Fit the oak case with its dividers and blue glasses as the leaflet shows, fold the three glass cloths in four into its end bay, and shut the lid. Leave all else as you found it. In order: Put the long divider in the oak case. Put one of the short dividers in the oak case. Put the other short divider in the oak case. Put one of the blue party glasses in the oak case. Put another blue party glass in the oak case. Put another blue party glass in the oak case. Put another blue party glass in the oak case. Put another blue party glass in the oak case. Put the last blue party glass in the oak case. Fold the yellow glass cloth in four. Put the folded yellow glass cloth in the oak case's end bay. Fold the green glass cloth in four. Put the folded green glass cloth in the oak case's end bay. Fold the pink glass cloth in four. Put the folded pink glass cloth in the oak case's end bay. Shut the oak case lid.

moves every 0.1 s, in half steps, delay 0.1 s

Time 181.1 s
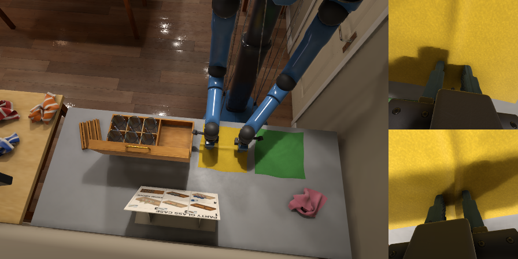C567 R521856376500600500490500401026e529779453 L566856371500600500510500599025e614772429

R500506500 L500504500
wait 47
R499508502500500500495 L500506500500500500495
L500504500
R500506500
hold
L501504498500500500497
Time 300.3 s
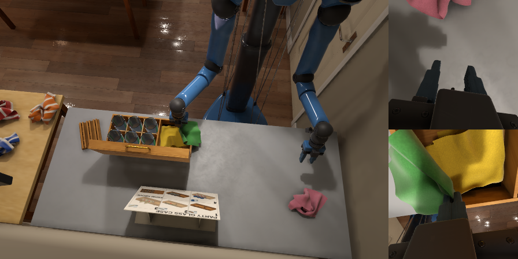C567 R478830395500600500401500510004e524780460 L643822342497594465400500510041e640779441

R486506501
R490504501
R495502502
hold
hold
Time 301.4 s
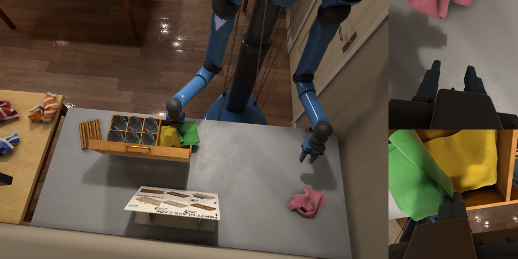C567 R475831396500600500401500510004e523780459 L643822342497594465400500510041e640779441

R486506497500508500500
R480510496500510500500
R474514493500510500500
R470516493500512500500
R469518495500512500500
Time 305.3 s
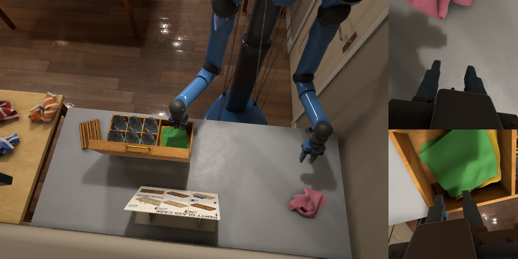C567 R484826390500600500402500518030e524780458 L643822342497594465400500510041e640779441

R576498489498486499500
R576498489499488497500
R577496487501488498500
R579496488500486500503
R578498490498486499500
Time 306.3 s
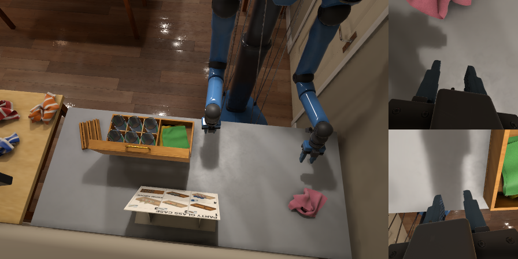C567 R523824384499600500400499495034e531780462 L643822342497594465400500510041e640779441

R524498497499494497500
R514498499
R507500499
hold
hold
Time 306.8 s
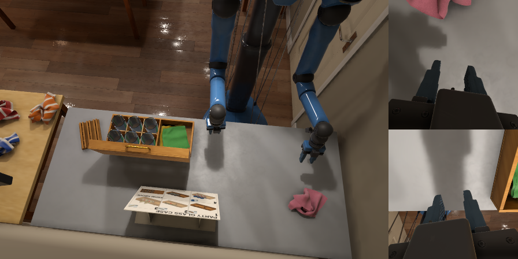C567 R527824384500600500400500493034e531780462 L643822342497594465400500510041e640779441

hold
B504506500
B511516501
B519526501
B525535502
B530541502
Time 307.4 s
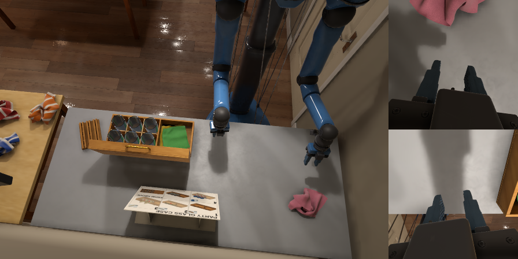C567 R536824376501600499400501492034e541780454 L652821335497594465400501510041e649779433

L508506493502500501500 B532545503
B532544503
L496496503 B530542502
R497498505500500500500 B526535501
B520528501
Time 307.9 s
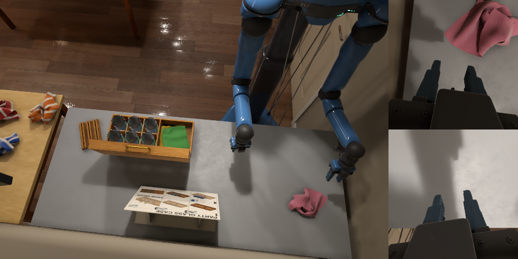C567 R558824357500600500400500492034e559780438 L675822316497594466400500509041e668779418

B513518501
hold
hold
hold
hold
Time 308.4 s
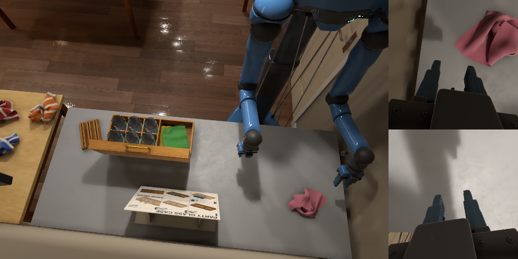C567 R563824352500600500400500491034e567780431 L680821312497594466400500509041e676779411

hold
R505500496
hold
hold
hold
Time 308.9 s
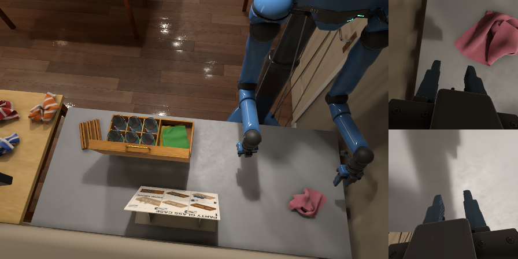C567 R564824352500600500400500491034e567780431 L681822312497594466400500509041e676779411

hold
R505500498
R515502492498498499500
R528502486494496499500
R542504482492496498503
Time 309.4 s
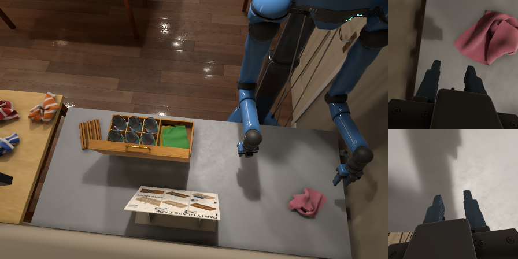C567 R567824351501600498401500490034e567780431 L680822312497594466400500509041e676779411

R554506475490494497500
R564508471488492498500
R569508469488492498500
R570508467486492497500
R573508466487490495500
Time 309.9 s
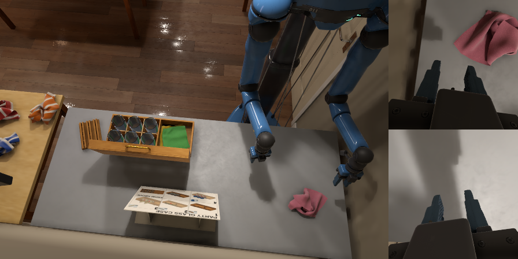C567 R584827343503599487401500483037e569780428 L680821312497594466400500509041e676779411

R573508466487490495500
R573508466486492497500
R572508468486492497503
R573506466487492495500
R572508468487492495500
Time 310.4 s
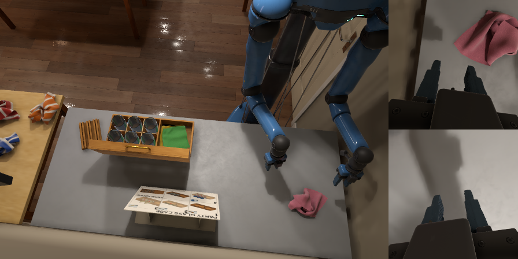C567 R604829333507597475403501475037e572779422 L680822312497594466400500509041e676779411

R570508467486492497500
R567506468488492498500
R558504472488492496500
R545504479490494497500
R530502487495496497500
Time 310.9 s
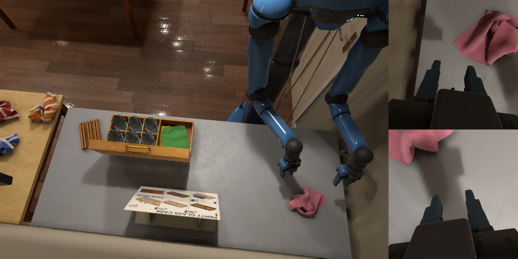C567 R621831325511593466405500468040e578777416 L680822312497594466400500509041e676779411

R517500493496498498500
R508500498
hold
hold
R494500503500498500500 L498504499
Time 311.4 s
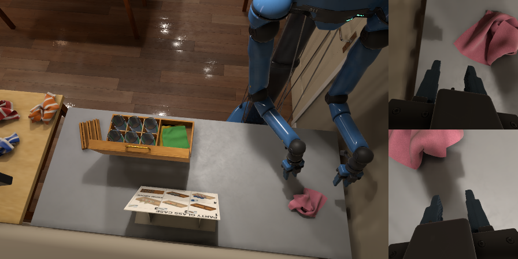C567 R623831324512593464405500467040e579777416 L680822312497594466400500509041e676779411

R486498509 L496512495503502499497
R474498518498496499500 L491522491505506498500
R463498526496494498500 L487532486508508498500
R453498529495494497500 L483540484510510499500
R449496532495494497500 L482544483512512499500
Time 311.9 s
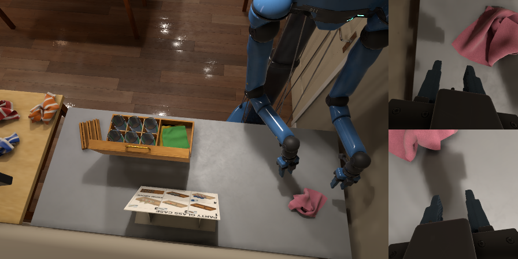C567 R615831329515591463407500463040e573779424 L678829309497596472401501514038e675778406

R447496535495492497500 L483546482513512498500
R447498535495492497500 L483546482511512497500
R447498535494492499500 L483548482510512499500
R447496535494492499500 L484548483510510499500
R447496535495494497500 L489548483507506499500
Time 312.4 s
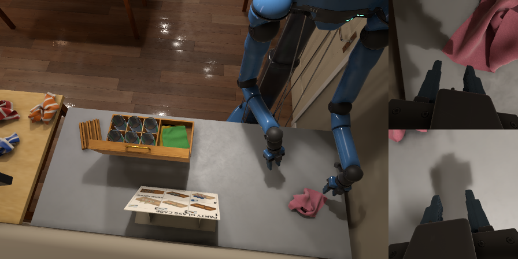C567 R601830339520589459410500456040e566781440 L673842304496598483403501525038e674773394

R448498533495494497500 L492548482504504500500
R453498532495494497500 L494544486
R461496527496494498500 L497536489
R472498519496496500500 L498526492
R483500511497498501500 L498516495
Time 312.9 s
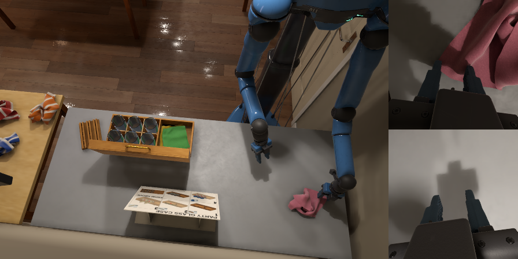C567 R589829347525587456413500451040e565779452 L671854300496599485404500527038e674769385

R493500505
L500502500
R500500500
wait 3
L500502500
hold
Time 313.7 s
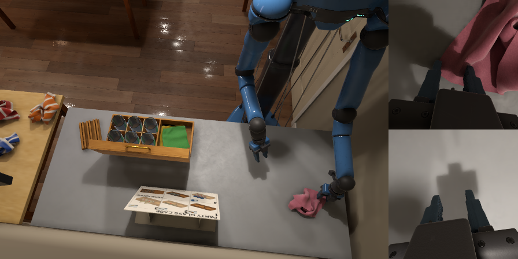C567 R588829347524587456413500451040e565779453 L671855300496599485404500527038e674769384

L500502500
L500502500
L500502500
hold
L500502500
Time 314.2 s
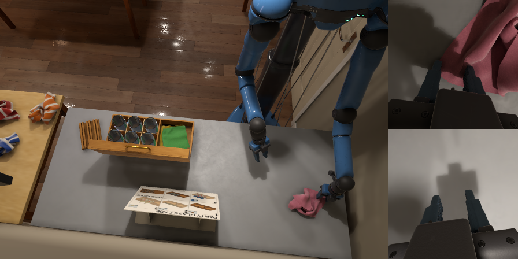C567 R588829347524587456413500451040e565779453 L671855300496599485404500527038e674768384

L500502500500500500495
hold
L500502500
hold
L500504500
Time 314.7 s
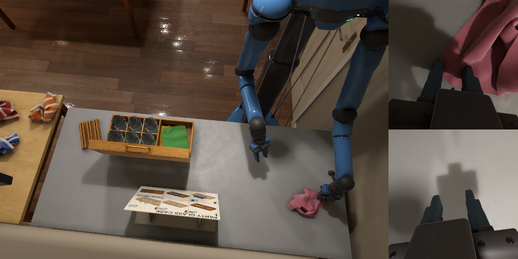C567 R588829348524587456413500451040e565779453 L671856300496599485404500527033e674768383

hold
hold
hold
hold
hold
L500504500
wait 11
L500506500
hold
L500504500
hold
hold
hold
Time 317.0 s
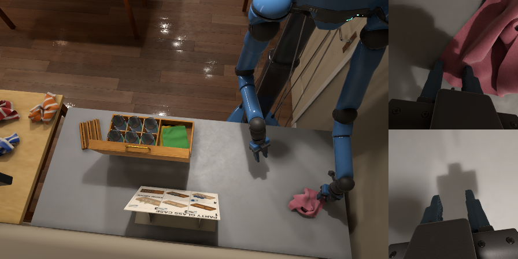C567 R588829348524587456413500451040e565779453 L671856300496599485404500527033e674768383

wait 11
L500506500
hold
L499504502
hold
hold
L500506500500500500496
hold
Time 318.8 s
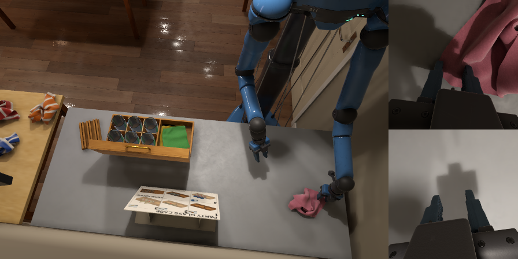C567 R588829348524587456413500451040e565779453 L671856300496599485404500527033e674768383

L501504503
hold
hold
L500506500
L500506500500500500496
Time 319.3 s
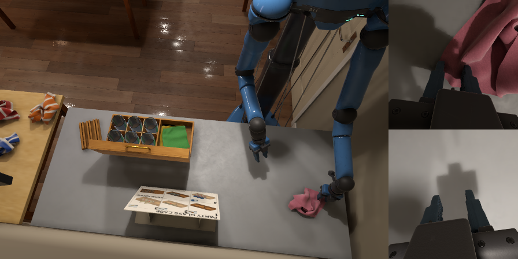C567 R588829348524587456413500451040e565779453 L671856300496599485404500527029e674768383

hold
L501504503500500500497
hold
L501506503501500498497
hold
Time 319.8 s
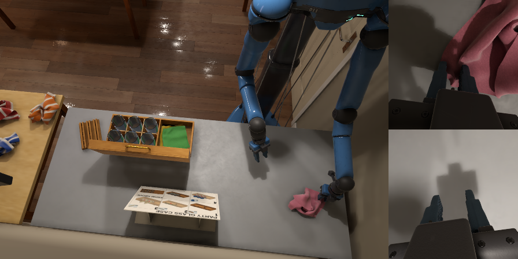C567 R588829347524587456413500451040e565779453 L671856299496599484404500527023e674768383

L501506503500500500497
hold
L501506503500500500496
hold
L501506503500500500496
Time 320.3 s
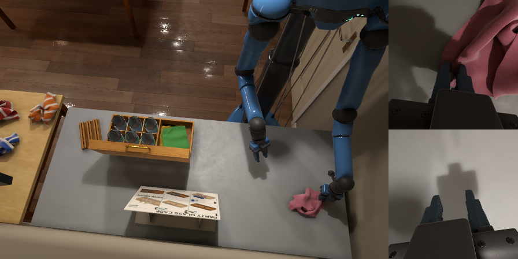C567 R588829348524587456413500451040e565779453 L671856300496599484404500527014e674768383

hold
L501506503502500501497
hold
hold
hold
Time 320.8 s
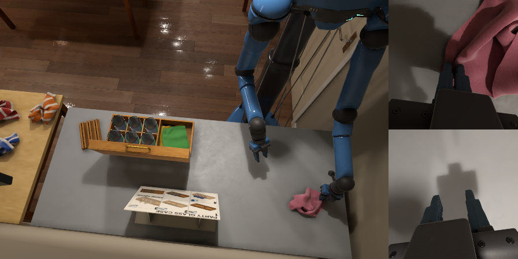C567 R588829348524587456413500451040e565779453 L671856300495599485404500527007e674768383

hold
L501504503
hold
L501506503
hold
hold
L501506503501500498500
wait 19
L501508503
hold
L501506503
hold
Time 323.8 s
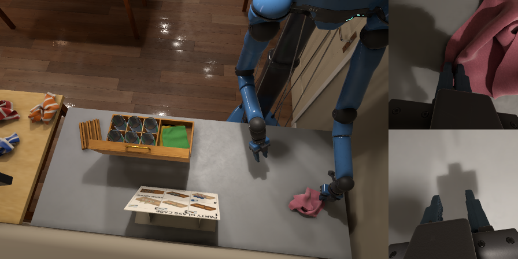C567 R588829348524587456413500451040e565779453 L671856300496599485404500527007e674768383

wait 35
L501508503
hold
L501506503
hold
hold
hold
hold
hold
hold
hold
hold
hold
hold
hold
hold
hold
hold
hold
hold
hold
hold
hold
hold
hold
hold
hold
hold
hold
hold
hold
hold
hold
hold
hold
hold
hold
L501508503
hold
hold
L501506503
hold
hold
hold
hold
L500500500
hold
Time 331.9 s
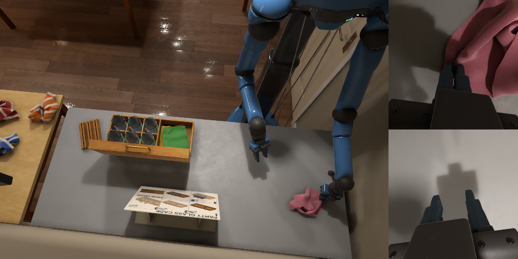C567 R588829348524587456413500451040e565779453 L671856300496599485404500527007e674768383

hold
hold
hold
L500502500500500500505
hold
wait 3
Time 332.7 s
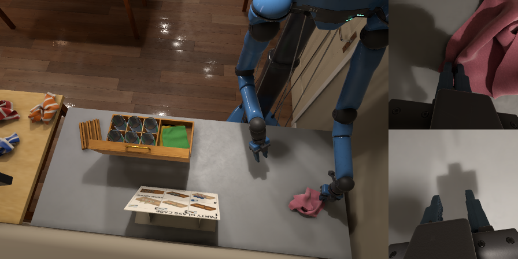C567 R588829348524587456413500451040e565779453 L671856300496599485404500527007e674768383

L500500500
L500500500500500500494
L500500500500500500494
L500500500500500500494
hold
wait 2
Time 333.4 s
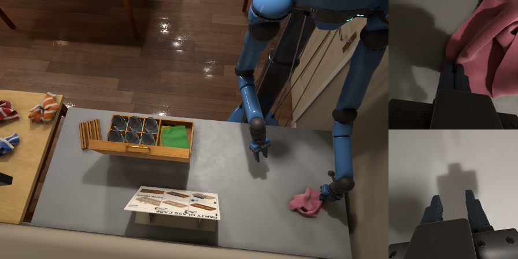C567 R588829348524587456413500451040e565779453 L671856300496599485404500527006e674768383

hold
hold
L500502500500500500490
hold
hold
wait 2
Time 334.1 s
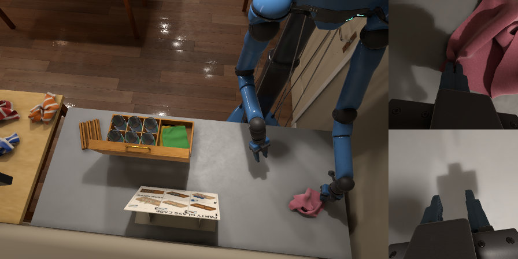C567 R588829348524587456413500451040e565779453 L671856300496599485404500527002e674768383

hold
L501502503
hold
L501496503
L501488503500502500500
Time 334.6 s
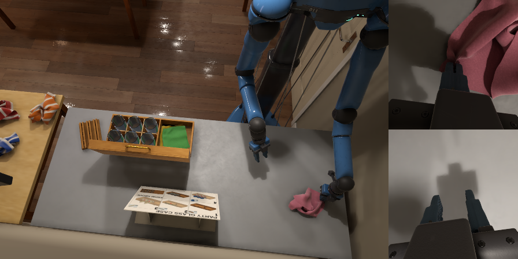C567 R588829347524587456413500451040e565779453 L671855300496599485404500527002e674768384

L500480500
L497474501499500502500
L495470502497500501500
L492466502495500502500
L487460502495500502500
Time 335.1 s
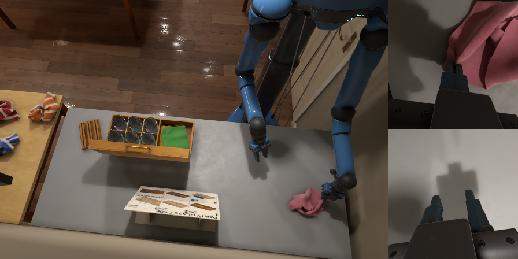C567 R588829347524587456413500451040e565779453 L670848300495598483404500527002e674771388

L486456501492500502500
L483452502492500502500
L480450503489500503500
L478448502489500503500
L478446502489500503500
